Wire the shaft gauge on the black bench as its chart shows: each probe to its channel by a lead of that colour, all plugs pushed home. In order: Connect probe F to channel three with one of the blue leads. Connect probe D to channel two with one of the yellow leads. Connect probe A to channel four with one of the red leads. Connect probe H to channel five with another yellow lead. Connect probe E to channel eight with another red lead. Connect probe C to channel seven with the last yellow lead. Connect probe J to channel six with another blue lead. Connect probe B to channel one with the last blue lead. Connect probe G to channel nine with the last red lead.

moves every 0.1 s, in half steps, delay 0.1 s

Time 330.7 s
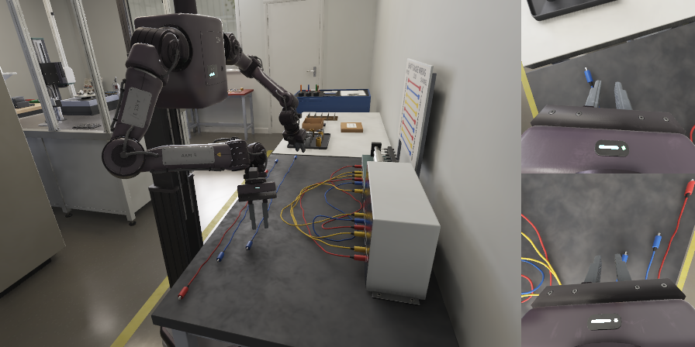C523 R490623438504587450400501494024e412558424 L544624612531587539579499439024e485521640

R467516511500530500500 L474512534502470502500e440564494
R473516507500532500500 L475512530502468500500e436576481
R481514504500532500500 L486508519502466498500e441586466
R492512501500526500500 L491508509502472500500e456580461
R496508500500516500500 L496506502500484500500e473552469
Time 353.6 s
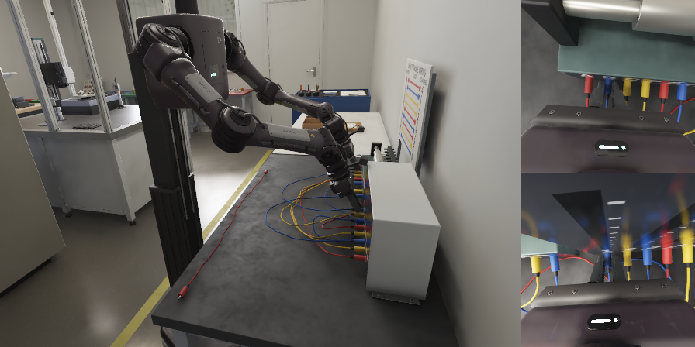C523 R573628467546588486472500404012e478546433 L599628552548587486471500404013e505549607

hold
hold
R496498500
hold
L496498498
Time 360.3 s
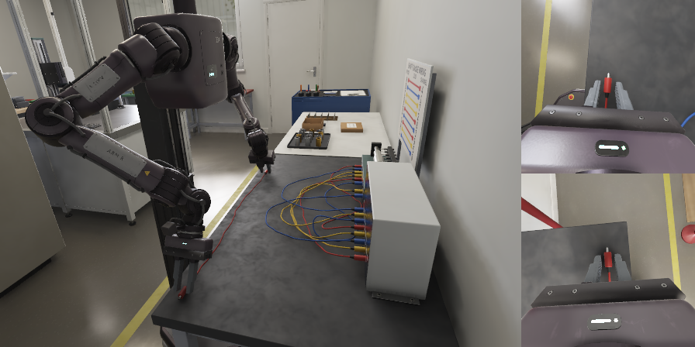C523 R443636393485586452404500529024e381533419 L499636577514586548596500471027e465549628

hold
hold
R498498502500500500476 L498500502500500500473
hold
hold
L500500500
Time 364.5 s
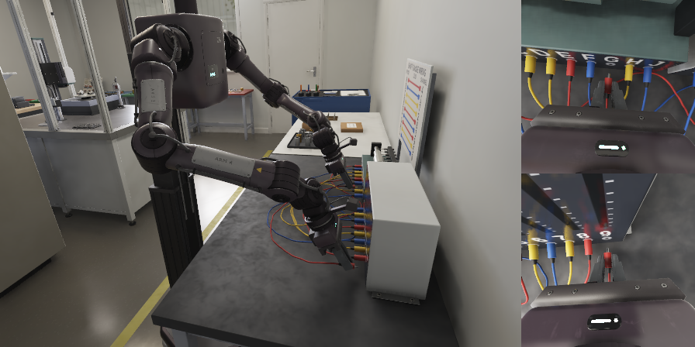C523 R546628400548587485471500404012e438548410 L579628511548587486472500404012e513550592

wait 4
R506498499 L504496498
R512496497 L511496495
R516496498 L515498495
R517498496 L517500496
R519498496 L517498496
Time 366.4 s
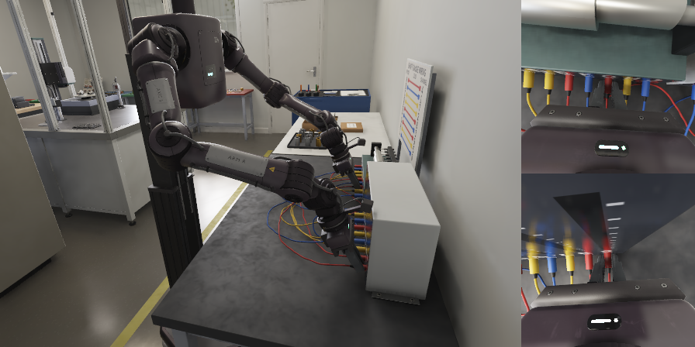C523 R553628398546587486471500404012e447549413 L586628509547587486471500404012e515549585

R498498502 L496496502
hold
hold
hold
R500496502500500498512 L498498502500500500512
hold
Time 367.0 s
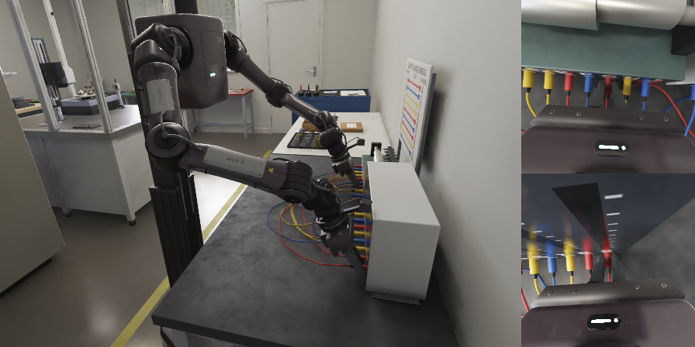C523 R553628398548587486471500404012e444549412 L586628509548587486471500404012e515549587

hold
R498496502
hold
hold
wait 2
R498500502 L498498504
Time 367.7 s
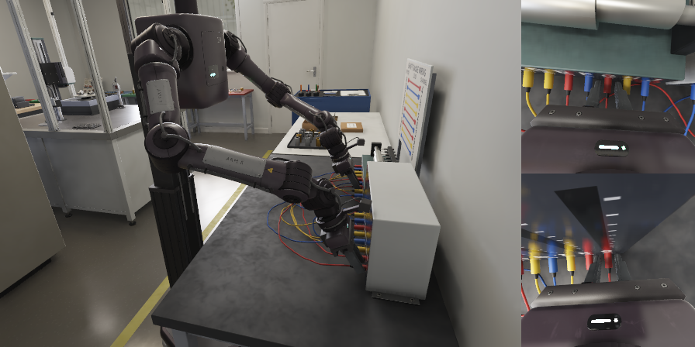C523 R553628398548586486471500404024e444549412 L586628509548587486471500404024e515549587

hold
hold
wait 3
R496498502
hold
hold
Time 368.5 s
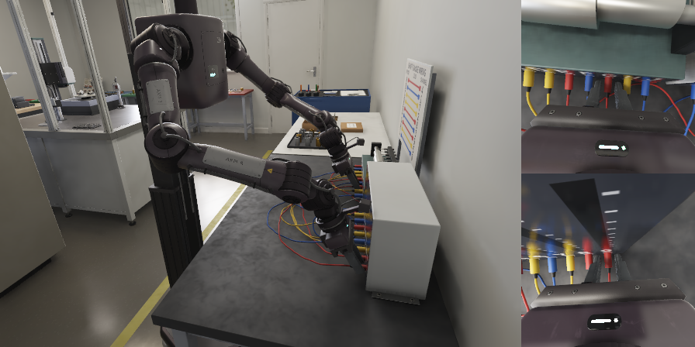C523 R553628398548586486471500404024e444549412 L585628509548587486471500404024e515549588

R498496502
hold
hold
R483488506 L485488506
R467474513e474488483 L469474511
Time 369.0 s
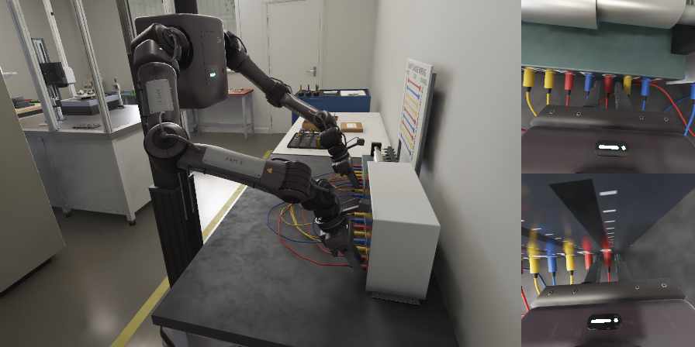C523 R552628398548587486471500404024e444549412 L585628509548587486471500404024e515549587

R452456521 L450458519498500498500
R442444532498500498540 L439446526498500496540
R445438548497500492540 L442440532499500494540
R455438566497498488540 L448440537497500490540
R464442577497498488540 L453442541495500485540
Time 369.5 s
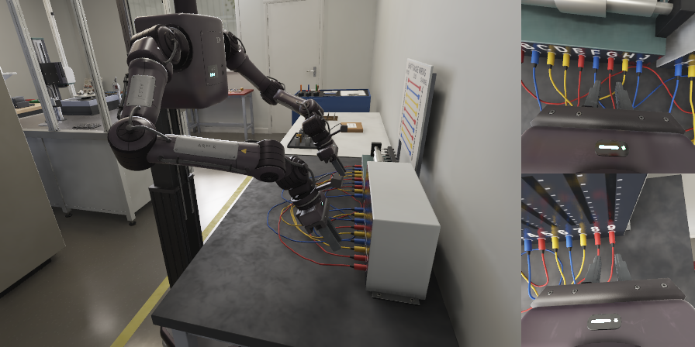C523 R539614407552584484471500404032e429544405 L571614515551584484471500404034e510548601

R467448581495500485540 L455448542496500483540e485462569
R472460579496500483540 L462462540495500485540e490456561
R478476572495500485540 L470476535495500485540
R491488551497500490536 L481488524497500490538
R497496530499500494500 L493496513497500494500
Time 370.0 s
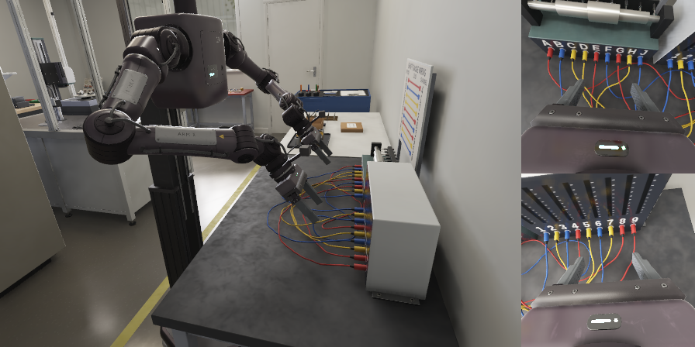C523 R531604428562576482471500404095e418539403 L561604525563576481471500404094e506538619

R501500514498500496500 L497500506498500496500
R500500504
hold
hold
L498498502
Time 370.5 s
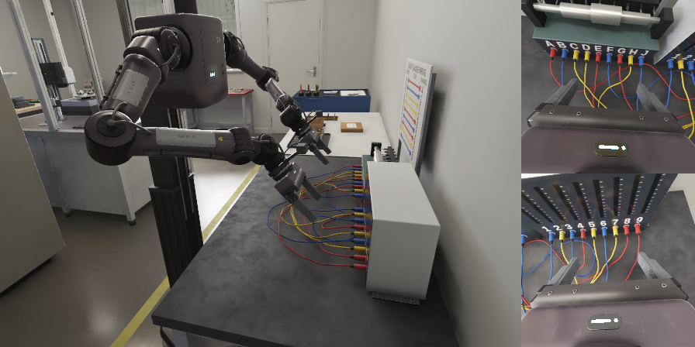C523 R532603430564574481471500404110e417540404 L560604526564574480471500404110e505536621

hold
hold
hold
hold
hold
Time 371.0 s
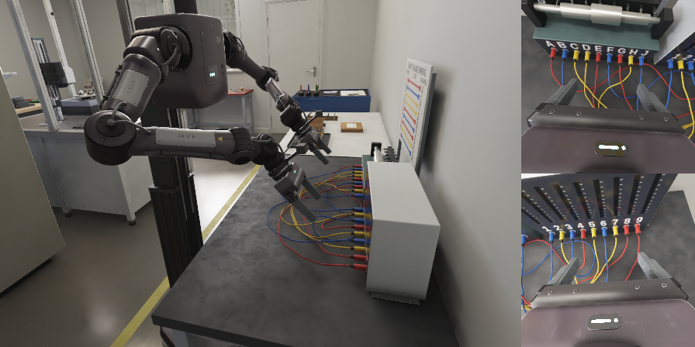C523 R532603430564574481471500404110e417540403 L560603526564574481471500404110e505536621

hold
hold
hold
hold
hold
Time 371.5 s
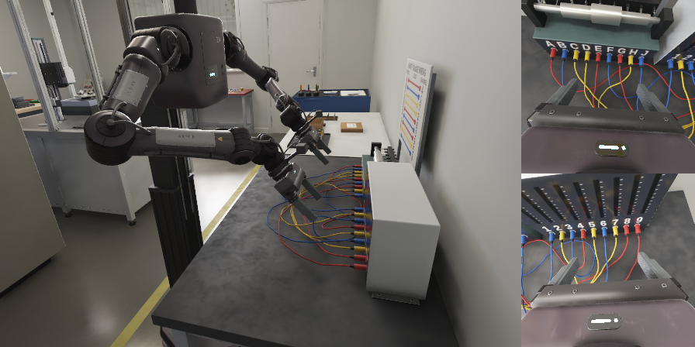C523 R532603430564574481471500404110e417540403 L560603526564574481471500404110e505536621

done
